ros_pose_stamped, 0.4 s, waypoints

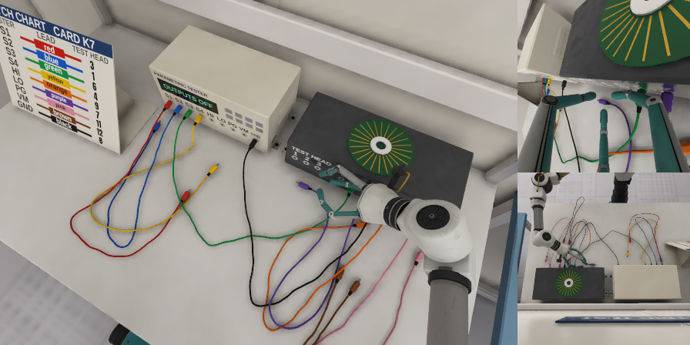R 730 -292 64, 32 67 -67, -30 -60 -74, 35, tips 0 -24 199, 21 12 199, -20 12 199. Base. Camera 386 -288 724, 40 21 -89, 47 -88 0
pose: {position: {x: 0.7304, y: -0.2921, z: 0.0635}, orientation: {x: -0.891, y: 0.207, z: -0.090, w: 0.395}}
gripper: {position: 0.0348}
thumb: {thumb_x: 0.0000, thumb_y: -0.0240, thumb_z: 0.1993}
index: {index_x: 0.0208, index_y: 0.0119, index_z: 0.1994}
middle: {middle_x: -0.0203, middle_y: 0.0119, middle_z: 0.1992}
base: {forward: 0.0000, left: 0.0000, turn_left: 0.000}

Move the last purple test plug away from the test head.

pose: {position: {x: 0.7293, y: -0.2860, z: 0.0549}, orientation: {x: -0.891, y: 0.204, z: -0.090, w: 0.394}}
gripper: {position: 0.0349}
thumb: {thumb_x: 0.0000, thumb_y: -0.0234, thumb_z: 0.1995}
index: {index_x: 0.0208, index_y: 0.0117, index_z: 0.1990}
middle: {middle_x: -0.0203, middle_y: 0.0122, middle_z: 0.2000}
base: {forward: 0.0001, left: 0.0001, turn_left: 0.000}
